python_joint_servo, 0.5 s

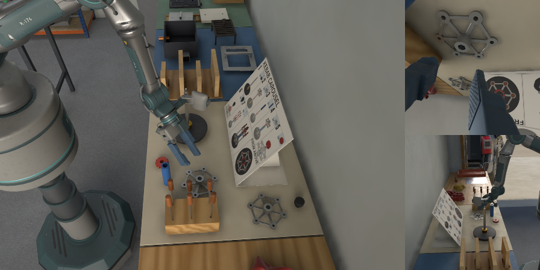R joints 21 58 113 48 -35 -12, 543 -309 110, 32 -57 -76, 86 51 -2, 46. Torso joints 375. Base. Camera 291 -896 944, 28 59 -75, 90 -43 1
arm.servo_j([0.368, 1.011, 1.976, 0.830, -0.603, -0.203])
arm.gripper.move(0.046)
torso.move(0.375)
base.move(0.000, 0.000, 0.000)

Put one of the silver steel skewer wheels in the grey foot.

arm.servo_j([0.305, 1.164, 1.888, 0.996, -0.803, -0.111])
